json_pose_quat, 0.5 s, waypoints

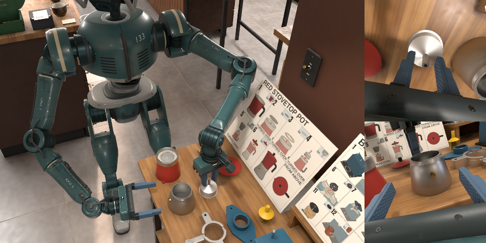R 524 -28 56, 15 99 -1, 99 -15 -1, 102. L 523 172 60, 1 0 -100, 18 -98 0, 32. Base. Camera 1219 -190 1035, -70 26 -67, 35 94 0
{"right": {"position": [0.524, -0.028, 0.056], "rotation": [0.462, -0.539, -0.462, -0.532], "gripper": 0.102}, "left": {"position": [0.523, 0.172, 0.060], "rotation": [0.002, -0.996, -0.091, -0.004], "gripper": 0.032}, "base": [0.000, 0.000, 0.000]}

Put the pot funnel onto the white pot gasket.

{"right": {"position": [0.523, -0.028, 0.057]}, "left": {"rotation": [0.003, -0.996, -0.092, -0.001], "gripper": 0.000}}
